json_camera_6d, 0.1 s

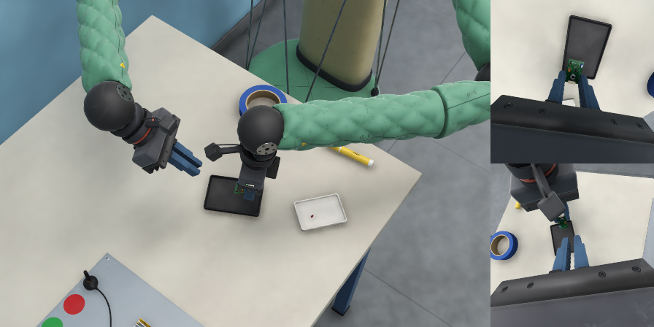R -99 6 1289, 67 51 54, -20 82 -53, 8. L 11 50 1368, -9 52 85, 20 -82 53, 24. Camera 1261, 0 -54 -84
{"right": {"position": [-0.099, 0.006, 1.289], "rotation": [0.720, -0.249, -0.648, -0.196, 0.823, -0.533], "gripper": 0.008}, "left": {"position": [0.011, 0.050, 1.368], "rotation": [-0.977, -0.213, 0.030, 0.196, -0.824, 0.531], "gripper": 0.024}}

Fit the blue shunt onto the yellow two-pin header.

{"right": {"position": [-0.123, -0.001, 1.287], "rotation": [0.720, -0.249, -0.648, -0.194, 0.824, -0.532], "gripper": 0.009}, "left": {"position": [-0.007, 0.050, 1.397], "rotation": [-0.976, -0.214, 0.029, 0.196, -0.824, 0.531], "gripper": 0.000}}
